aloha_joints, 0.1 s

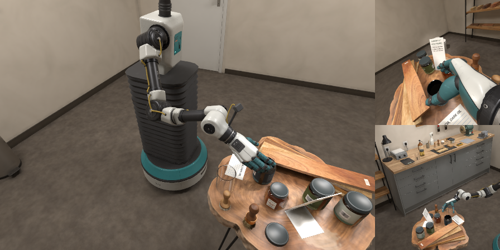R joints 29 35 87 33 -49 67, 657 -437 150, 62 52 -59, 64 -77 0, 92, tips 15 -7 124, 21 100 125, 4 100 125, -12 101 122, -28 101 104. Torso joints 262. Camera 632 -1017 721, -34 69 -64, 91 42 -3
[0.513, 0.610, 1.512, 0.572, -0.854, 1.176, 0.96, 0.015, -0.007, 0.124, 0.021, 0.100, 0.125, 0.004, 0.100, 0.125, -0.012, 0.101, 0.122, -0.028, 0.101, 0.104, 0.262]

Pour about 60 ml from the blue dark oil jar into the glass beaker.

[0.530, 0.553, 1.430, 0.554, -0.800, 1.127, 0.96, 0.015, -0.007, 0.124, 0.021, 0.100, 0.125, 0.004, 0.100, 0.125, -0.012, 0.101, 0.122, -0.028, 0.101, 0.104, 0.262]
